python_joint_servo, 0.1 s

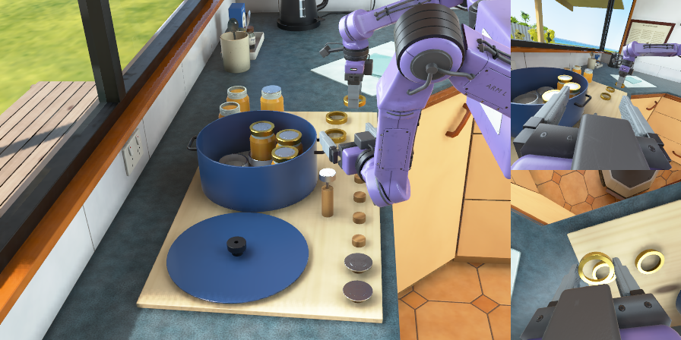R joints 83 101 85 122 -67 -94 -121, 359 -448 75, 1 0 -100, 18 98 0, 61. L joints 128 11 18 129 -92 84 -31, 407 -22 187, 32 -95 0, -95 -32 0, 94. Torso joints 833. Base. Camera 481 1163 817, 9 -85 -51, -100 -7 -6
right.servo_j([1.442, 1.770, 1.489, 2.121, -1.164, -1.647, -2.109])
right.gripper.move(0.061)
left.servo_j([2.227, 0.197, 0.306, 2.254, -1.612, 1.458, -0.538])
left.gripper.move(0.094)
torso.move(0.833)
base.move(0.000, 0.000, 0.000)

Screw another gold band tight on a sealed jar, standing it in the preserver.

right.servo_j([1.505, 1.552, 1.552, 1.893, -1.039, -1.793, -2.198])
right.gripper.move(0.050)
left.servo_j([2.227, 0.197, 0.305, 2.253, -1.613, 1.458, -0.537])
